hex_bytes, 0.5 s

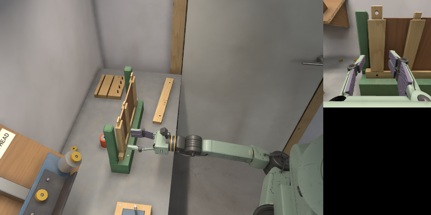R -104 893 698, -99 1 11, 11 0 99, 61. Base. Camera 1059, 1 71 71, 100 -1 0

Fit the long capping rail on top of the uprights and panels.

8008008008008008007D37C96C6800
